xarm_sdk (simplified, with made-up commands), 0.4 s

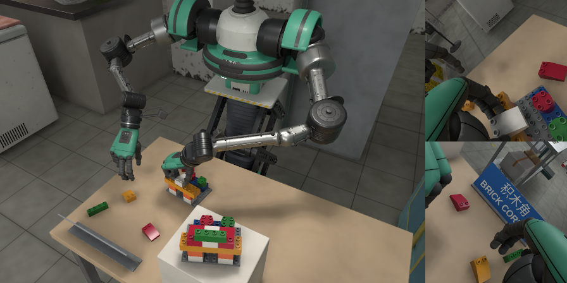R 498 -159 109, 0 1 -100, 97 26 0, 54, tips 15 12 124, 24 81 126, 6 81 125, -10 40 66, -21 40 59. L 446 -16 88, 0 -1 -100, 14 99 -1, 26, tips 15 -26 124, 23 -67 125, 6 -67 125, -10 -43 56, -22 -42 51. Base. Camera 1020 410 812, -68 -37 -63, -47 88 0
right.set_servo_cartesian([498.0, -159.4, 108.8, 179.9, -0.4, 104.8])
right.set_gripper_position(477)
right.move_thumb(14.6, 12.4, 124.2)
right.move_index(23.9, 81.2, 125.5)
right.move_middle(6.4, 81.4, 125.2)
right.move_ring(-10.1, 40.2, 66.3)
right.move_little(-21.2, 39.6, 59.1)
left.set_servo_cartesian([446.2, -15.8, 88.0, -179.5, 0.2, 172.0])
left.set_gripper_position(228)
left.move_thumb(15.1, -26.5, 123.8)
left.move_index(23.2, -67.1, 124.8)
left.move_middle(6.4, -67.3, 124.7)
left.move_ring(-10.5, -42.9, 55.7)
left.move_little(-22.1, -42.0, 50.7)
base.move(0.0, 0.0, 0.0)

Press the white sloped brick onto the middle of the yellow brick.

right.set_servo_cartesian([498.3, -159.4, 108.4, 179.9, -0.4, 104.8])
right.set_gripper_position(481)
right.move_thumb(14.7, 12.0, 124.9)
right.move_index(23.9, 81.4, 125.5)
right.move_middle(6.4, 81.6, 125.5)
right.move_ring(-10.2, 40.4, 65.9)
right.move_little(-20.9, 39.6, 59.1)
left.set_servo_cartesian([444.9, -13.5, 73.4, -179.6, 0.1, 171.9])
left.set_gripper_position(93)
left.move_thumb(17.7, -53.2, 114.8)
left.move_index(21.7, -54.1, 120.9)
left.move_middle(5.5, -53.7, 119.7)
left.move_ring(-10.2, -42.3, 56.0)
left.move_little(-21.6, -41.5, 51.0)
base.move(0.1, -0.1, 0.0)
